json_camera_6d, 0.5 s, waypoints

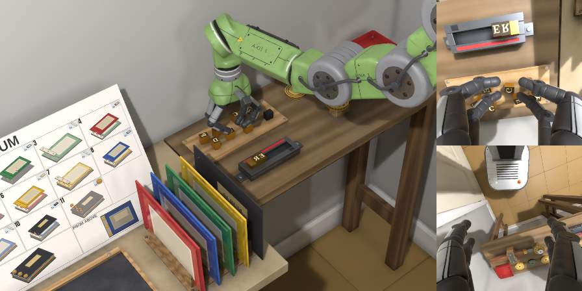R 496 -145 1518, 5 72 69, -95 24 -18, 126, tips 18 -74 147, 18 74 147, -18 74 147, -18 -74 147. L 34 -43 1709, 8 76 64, -89 34 -29, 26, tips 18 21 130, 18 -21 130, -18 -22 147, -18 21 147. Base. Camera 1210, -5 -72 -69
{"right": {"position": [0.496, -0.145, 1.518], "rotation": [0.301, 0.649, -0.699, -0.952, 0.243, -0.185], "gripper": 0.126, "thumb": [0.018, -0.074, 0.147], "index": [0.018, 0.074, 0.147], "middle": [-0.018, 0.074, 0.147], "ring": [-0.018, -0.074, 0.147]}, "left": {"position": [0.034, -0.043, 1.709], "rotation": [0.439, 0.549, -0.711, -0.895, 0.339, -0.291], "gripper": 0.026, "thumb": [0.018, 0.021, 0.130], "index": [0.018, -0.021, 0.130], "middle": [-0.018, -0.022, 0.147], "ring": [-0.018, 0.021, 0.147]}, "base": [0.000, 0.000, 0.000]}

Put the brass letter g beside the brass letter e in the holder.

{"right": {"position": [0.496, -0.145, 1.518], "rotation": [0.301, 0.649, -0.698, -0.952, 0.243, -0.185], "gripper": 0.126, "thumb": [0.018, -0.074, 0.147], "index": [0.018, 0.074, 0.147], "middle": [-0.018, 0.074, 0.147], "ring": [-0.018, -0.074, 0.147]}, "left": {"position": [0.034, -0.033, 1.719], "rotation": [0.438, 0.550, -0.711, -0.895, 0.339, -0.290], "gripper": 0.026, "thumb": [0.018, 0.021, 0.130], "index": [0.018, -0.021, 0.131], "middle": [-0.018, -0.022, 0.147], "ring": [-0.018, 0.022, 0.147]}, "base": [0.000, 0.000, 0.000]}
